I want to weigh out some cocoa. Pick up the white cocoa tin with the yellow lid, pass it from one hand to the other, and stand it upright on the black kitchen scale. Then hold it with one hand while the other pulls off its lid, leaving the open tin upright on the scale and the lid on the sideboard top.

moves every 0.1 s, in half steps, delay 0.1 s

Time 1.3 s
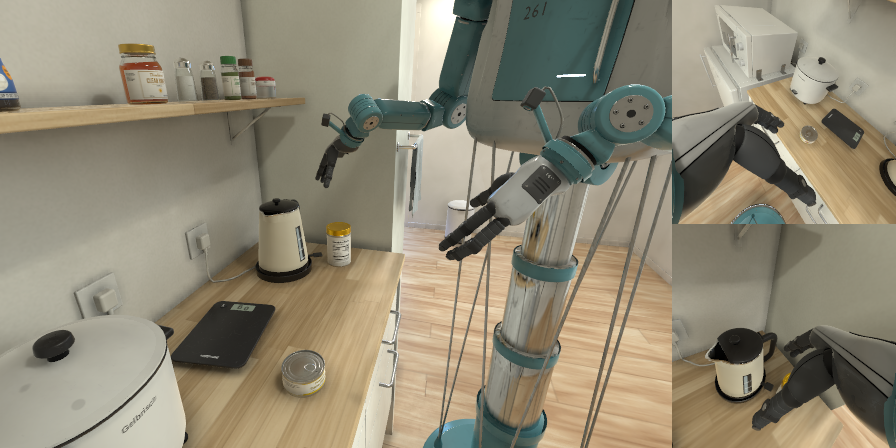C521 R487559482461591484480508598096t515488623i521606624m504606625e575514500 L545550371457565562557466575096t515512623i521394624m504394625e650512337

hold
R508484508500502506500
R523458523500506516500
R538438534502510524500
R545432538501514527500
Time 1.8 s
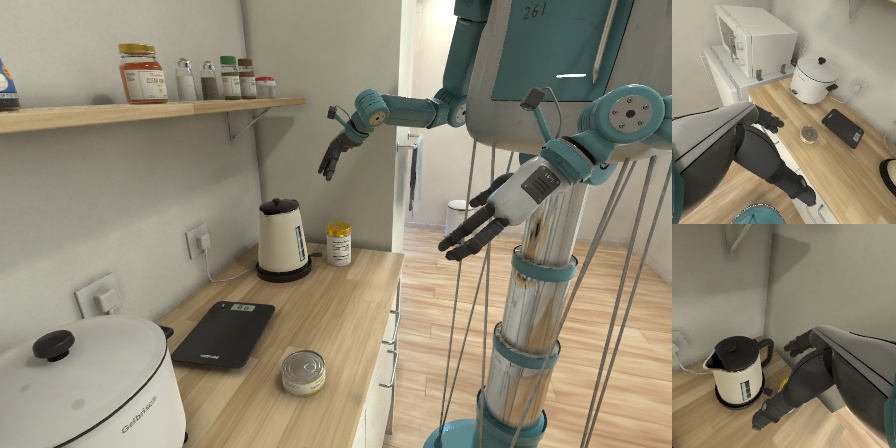C521 R491551486451586487483506598096t515488623i521606624m504606625e583513503 L545550371458565563557466574096t515512623i521394624m504394625e650512337

R547434539501514529500e568480530
R547438539502514531500e570476529
R547442539502514532500e574474522
R549448539502514531500e578470515
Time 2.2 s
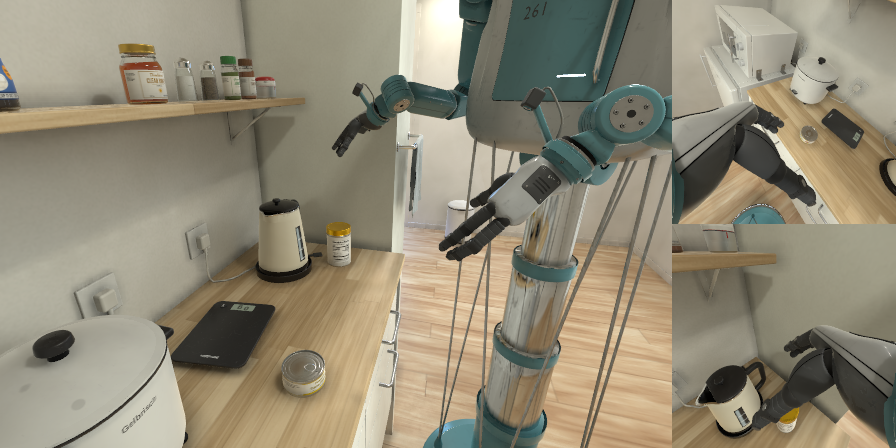C521 R501537495433574493492502600096t515488623i521606624m504606625e598508509 L545550371458565563558466574096t515512623i521394624m504394625e650512337

R553456536502512531500e579468508
R553462536502512531500e578466504
R547470531501512527500e568466501
R540478527502510522500e557468496
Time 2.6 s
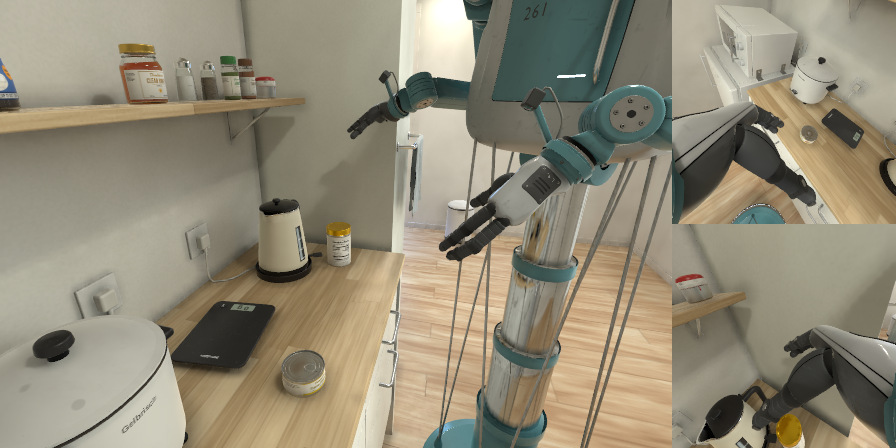C521 R511528503418558501501500600096t515488623i521606624m504606625e614501510 L546550371457565563558466574096t515512623i521394624m504394625e650512337

R527488518502508516500e538480494
R512496507
hold
hold
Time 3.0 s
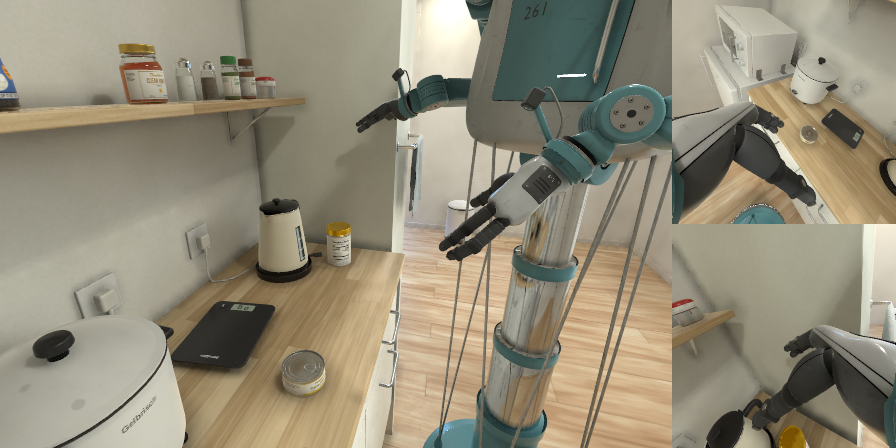C521 R515526505415552504504500600096t515488623i521606624m504606625e619498510 L545550371457565563558466575096t515512623i521394624m504394625e650512337

hold
hold
R500502500 L500502500
R500508500e501506502 L500508500e503512512
R500516500e501516502 L500516500e506524521
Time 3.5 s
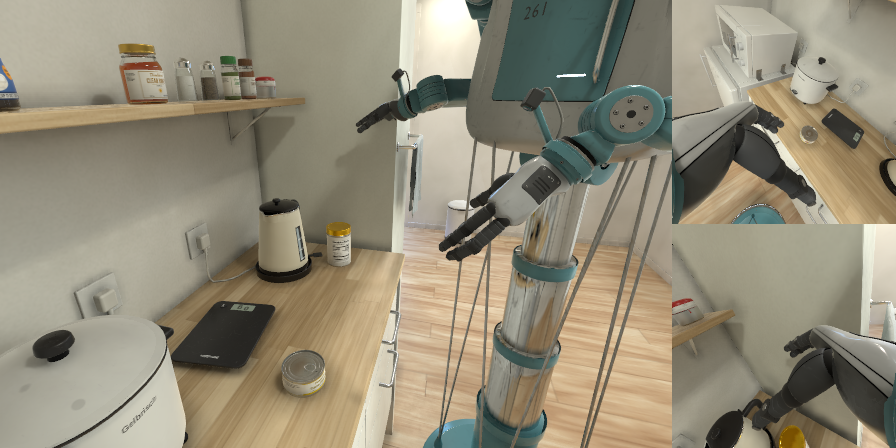C521 R515527505415552504504500600096t515488623i521606624m504606625e619498510 L545551371458565563558466574096t515512623i521394624m504394625e650513338

R500524500e502526499 L500524500e506534521
R500532500e502532499 L500532500e505540519
R500540500e500538500 L500540500e505544519
R500546500e500540500 L500546500e505546519
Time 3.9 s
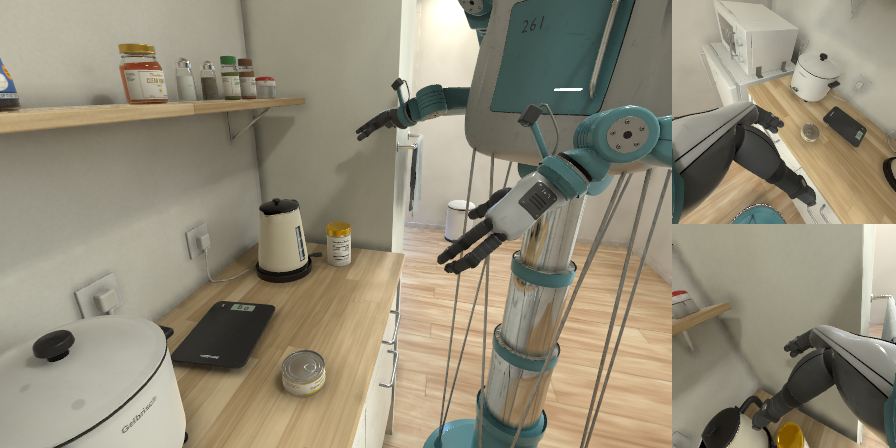C521 R515534505415552504504500600096t515488623i521606624m504606625e619505509 L545557371458565563558466574096t515512623i521394624m504394625e652521343

R500552500e501542498 L500552500e506546521
R500546500e501540498 L500546500e505546517
R500542500e502540499 L500542500e502544514
R500540500e500540500 L500540500e501544512
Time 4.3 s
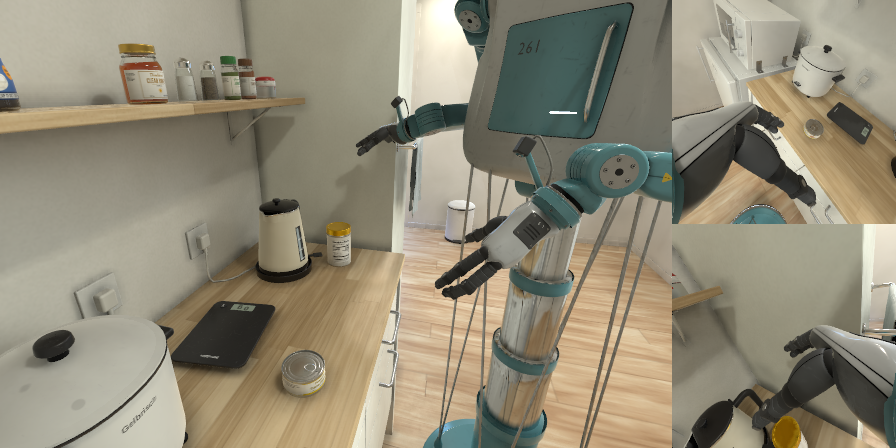C521 R515544505415552504504500600096t515488623i521606624m504606625e619514509 L545568371458565563558466574096t515512623i521394624m504394625e652530346

R500542500e500540500 L500542500e503544512
R500538500e501540502 L500538500e503544510
R500540500e500540500 L500540500e501544510
R500542500e500540500 L500542500e501544510
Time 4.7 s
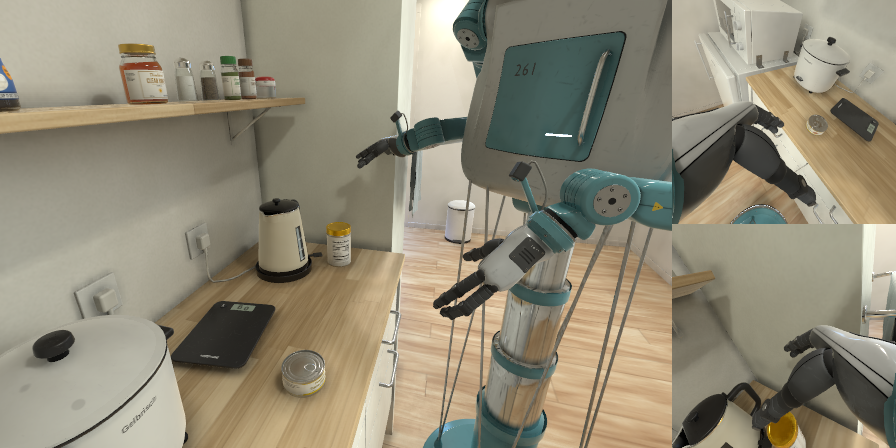C521 R515553505415552504504499600096t515488623i521606624m504606625e619523509 L545576371457565563557466574096t515512623i521394624m504394625e653540349

R500542500e500540500 L500542500e501544510
R500542500e500540500 L500542500e501544510
R500542500e500540500 L500542500e500544508
R500540500e500540500 L500540500e500544508
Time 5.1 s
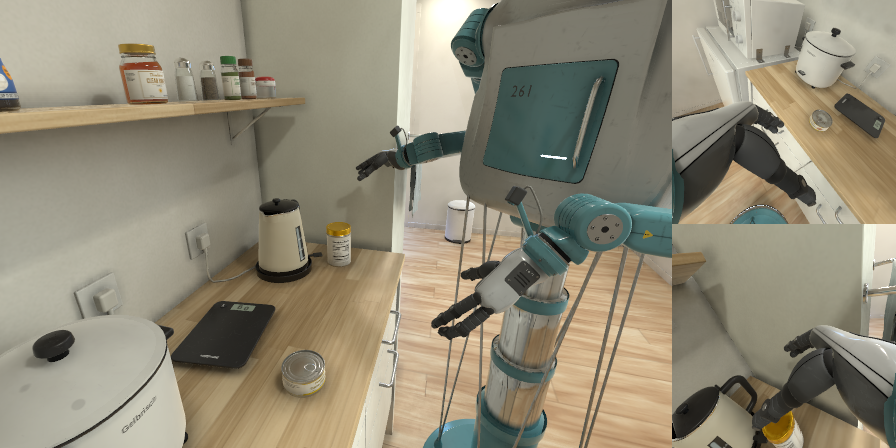C521 R515562505415552504504499600096t515488623i521606624m504606625e619532509 L545586371458565563557466574096t515512623i521394624m504394625e653549350

R500542500e500540500 L500542500e500544508
R500542500e500540500 L500542500e500544508
R500544500e500540500 L500544500e501544510
R500540500e500540500 L500540500e500544508
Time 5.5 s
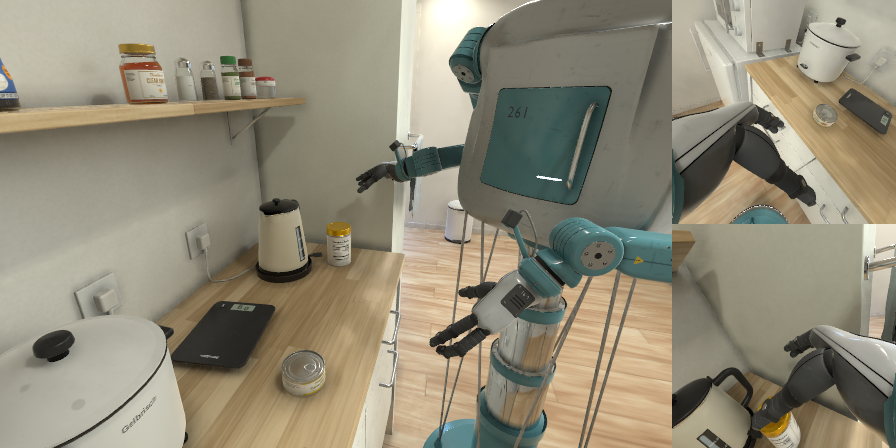C521 R515571505415552504504499600096t515488623i521606624m504606625e619540509 L545595371457565562558466575096t515512623i521394624m504394625e653559352

R500542500e500540500 L500542500e500544508
R500544500e499540498 L500544500e501544510
R500540500e500540500 L500542500e501542510
R500540500e500538500 L500540500e500542508
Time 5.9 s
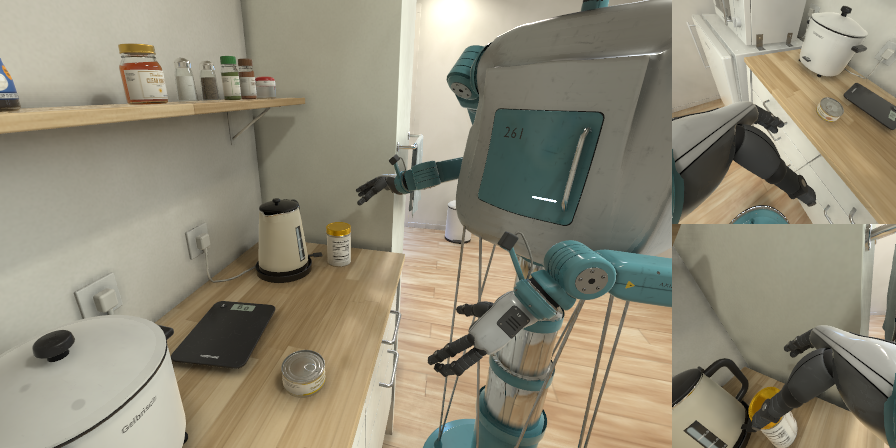C521 R515580505415552504504499600096t515488623i521606624m504606625e619549509 L545604371458565563558466574096t515512623i521394624m504394625e654568354

R500540500e500538500 L500540500e500542508
R500542500e499538498 L500542500e501542510
R500540500e500538500 L500540500e501542510
R500540500e500538500 L500540500e500542508
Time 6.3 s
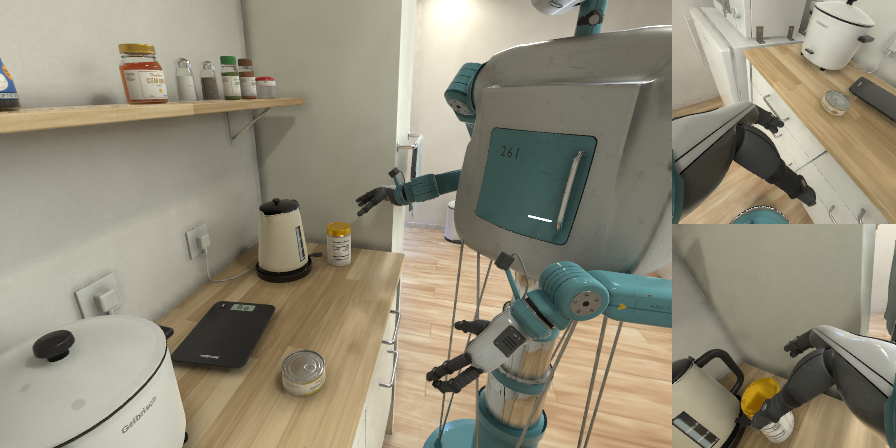C521 R515589505415552504504500600096t515488623i521606624m504606625e619557509 L545613371457565563558466574096t515512623i521394624m504394625e654577356

R500542500e500538500 L500542500e501542510
R500544500e499538498 L500544500e499542513
R500542500e499536498 L500542500e500542515
R500538500e500536500 L501538502e500542515
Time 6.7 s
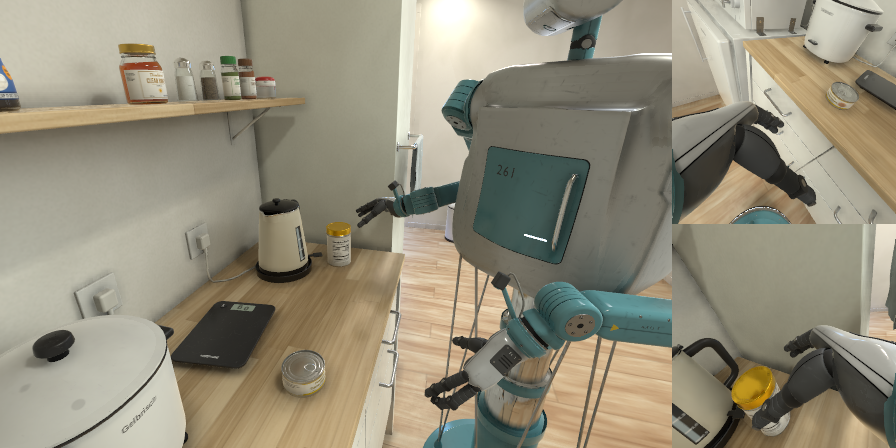C521 R515598505415552504504499600096t515488623i521606624m504606625e619565509 L545622371458565563558466574096t515512623i521394624m504394625e654586359

R500532500e501534502 L500530500e499542513
R500524500e501528502 L500522500e499536513
R500514500e501516502 L500516500e500522515
R500506500 Le499508513
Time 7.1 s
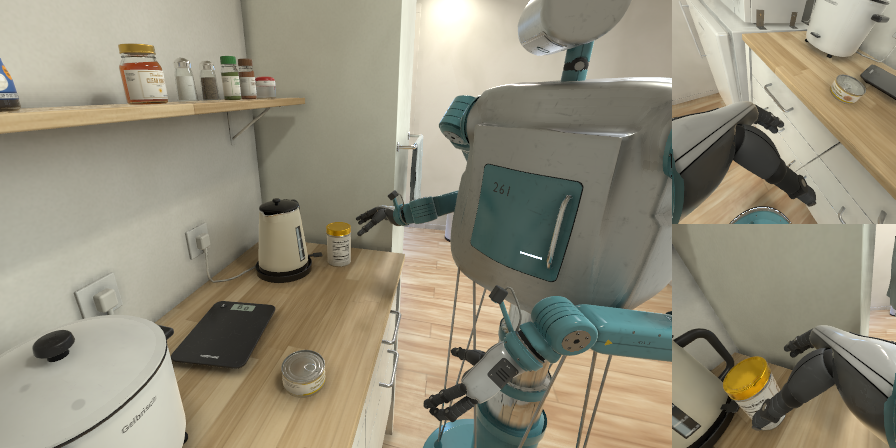C521 R515603505415552504504500600096t515488623i521606624m504606625e619571509 L545627371457565562558466575096t515512623i521394624m504394625e654594362

hold
hold
R467524500t500501501i500499501m500498500
R436544502t500505501i500495501m500495500
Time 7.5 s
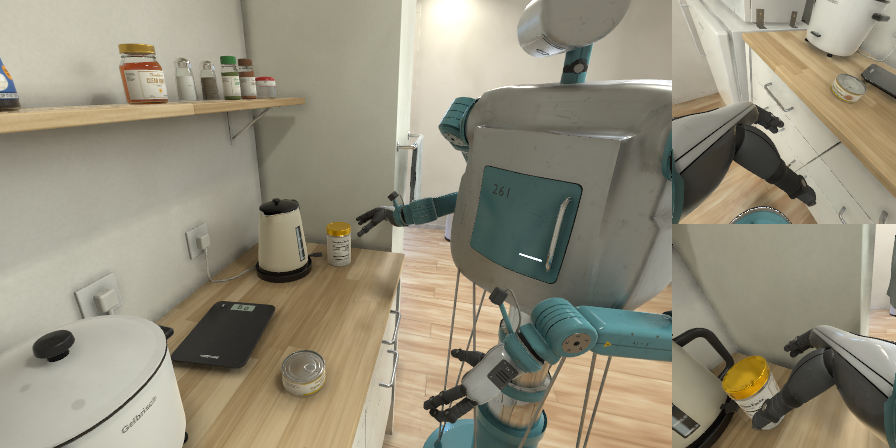C521 R513605505415552504504500600096t515488623i521605624m504606625e616573508 L546627371457565562558466575096t515512623i521394624m504394625e654594362

R428546502t500504501i500495501m500495500e434546494
R440540501t500508501i500493501m500495500e443534496
R459528500i500494500m500495500e460524496
R473518501t500506500m500495500
